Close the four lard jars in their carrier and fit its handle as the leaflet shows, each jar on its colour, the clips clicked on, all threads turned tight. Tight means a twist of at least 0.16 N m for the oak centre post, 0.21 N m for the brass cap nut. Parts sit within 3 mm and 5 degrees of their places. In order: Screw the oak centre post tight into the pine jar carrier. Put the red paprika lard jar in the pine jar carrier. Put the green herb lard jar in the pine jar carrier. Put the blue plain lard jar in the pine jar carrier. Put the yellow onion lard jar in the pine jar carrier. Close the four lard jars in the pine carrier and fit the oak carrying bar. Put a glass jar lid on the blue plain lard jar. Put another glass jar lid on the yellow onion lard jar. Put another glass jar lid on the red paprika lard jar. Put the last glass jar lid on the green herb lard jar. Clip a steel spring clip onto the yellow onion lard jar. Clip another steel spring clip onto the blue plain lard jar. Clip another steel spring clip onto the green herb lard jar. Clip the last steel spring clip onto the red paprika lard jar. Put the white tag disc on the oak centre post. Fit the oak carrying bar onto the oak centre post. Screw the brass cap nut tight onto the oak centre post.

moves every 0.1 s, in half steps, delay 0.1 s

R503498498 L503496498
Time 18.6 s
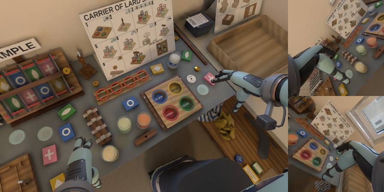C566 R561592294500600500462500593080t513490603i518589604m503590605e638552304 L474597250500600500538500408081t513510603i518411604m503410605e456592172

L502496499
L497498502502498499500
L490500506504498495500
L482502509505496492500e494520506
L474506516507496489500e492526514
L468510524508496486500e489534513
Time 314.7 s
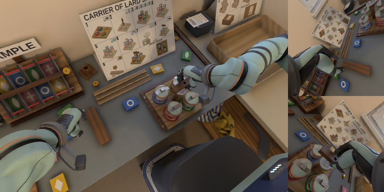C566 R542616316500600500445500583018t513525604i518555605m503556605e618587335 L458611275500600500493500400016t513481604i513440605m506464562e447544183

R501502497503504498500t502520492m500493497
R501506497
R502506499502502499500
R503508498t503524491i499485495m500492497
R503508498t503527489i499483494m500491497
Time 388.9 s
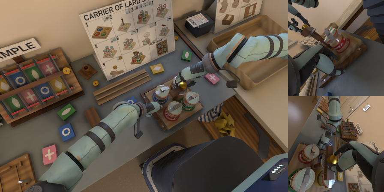C566 R542619317500600501400500498021t512516604i512563605m506537561e636585334 L519656301519598512417522449022t513485604i513437605m506464562e453591230

Rt500503500i500497500 L501508497
Rt500505500i500494500
hold
Rt500504500i500495500
Rt500501500i500498500
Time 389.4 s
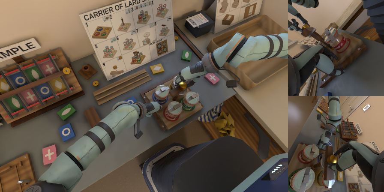C566 R542619317500600500400500498014t512520604i512558606m506537562e636585334 L518656301519598512417522448022t513485604i513437606m506464562e453591230

Rt501505499i501494498m500500499
Rt501507499i501492498m500500497
R502498499500502500500t501507498
R503498498500504500500t501508498i501492498m500500497
R502498499500504500500m500500497 Li500502499
R502496499500504500500
R502496499500506500500m500500497
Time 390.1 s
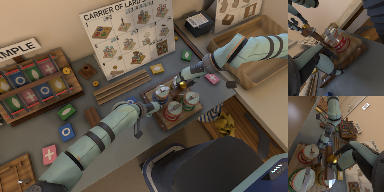C566 R542619317500600500400500501012t513521604i513556605m506537557e636585334 L518656301519598512417522448022t513485604i513437605m506464562e453591230

R502498499500510500500
R502496499500524500500
R501496497500536500500t501507499m500500498e488510500 Li501503501
R499496498500540500500 L499510498
R500496500500536500500
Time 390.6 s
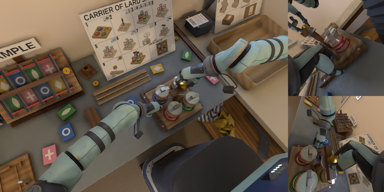C566 R542619317500600500403500522012t512521604i513556605m506537554e635586334 L518656301519598512417522448022t513485604i513436605m506464562e453591230

R500496500500522500500m500501499 L501510497
Rt503505499i501495499 L502508499
Rt503503500i500497500m500500501
Rm500500503 L501510497
Rt502505499i500495499
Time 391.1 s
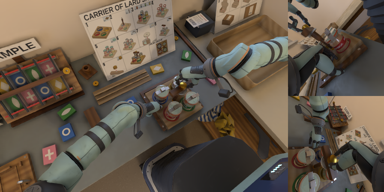C566 R542619317500600500406500535013t512521604i513556605m506537554e633586334 L518656302519598512417522448022t513485604i513437605m506464562e453591230

Rt502504499i500496499m500500502
hold
R501498497
hold
R499496498
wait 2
R501496497500518500500
R501496497500534500500
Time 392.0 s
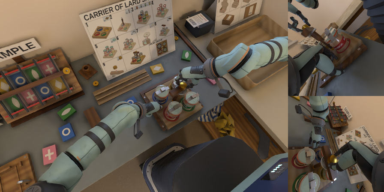C566 R542619317500600500406500535014t512520604i512556605m506537556e633586334 L518656301519598512417522448022t513485604i513437605m506464562e453591230

R499498498500538500500 Li500502500
R500498500502536499500
R500496500503522501500
hold
hold
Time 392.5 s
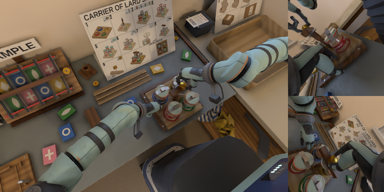C566 R542619316500600501421500561014t512520604i512556605m506537556e627586335 L518656301519598512417522448022t513485604i512436605m506464562e453591230

Rt502506499i501495499 Li501503500
hold
Rt501503499i500497499
Rt499500500i499500500
Rt500499500i500501500
Rt500498500i500502500
Rt500498500i500503500
Rt500497500i500503500
Ri500505500m500500501
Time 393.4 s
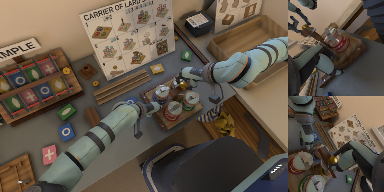C566 R542619317500600501421499561018t512518604i512559605m506537556e627586335 L518656301519598512417522448022t513485604i513436605m506464562e453591230

Ri500503500m500499503
Rt501500500m500499504
Rm499500504
R502498499500498500500
R502498499500494500500m500500502 Li501503500
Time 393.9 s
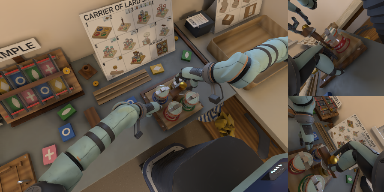C566 R542619317500600501421499561020t513516604i512562605m505536561e627586335 L518656301519598512417522448022t513485604i513436605m506464562e453591230

R502498499500482500500
R503498501499462498500m500500501
R503498501499448498500
R503496501498444501500
R502496499499458503500
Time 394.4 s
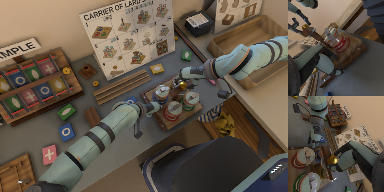C566 R542619317501600501406500533020t513516604i512563605m505536562e632585335 L518656301519598512417522448022t513485604i513436605m506464562e453591230

R500496500501480502500
R500498500
Li501503500
hold
Rt500505500i500494500 Li501504500
R502498499497500499500
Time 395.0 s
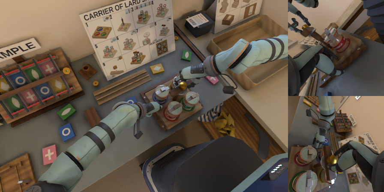C566 R542619317500600501402500519020t513516604i512563605m505536562e635585334 L518656301519598512417522448022t513485604i513436605m506464562e453591230

R502498496i500494500
Rt500504500i500495500
Rt500506499i501491498
Rt502523492i504475490m500500498
Rt505537482i508463479m500500497
Rt505539479i508461476
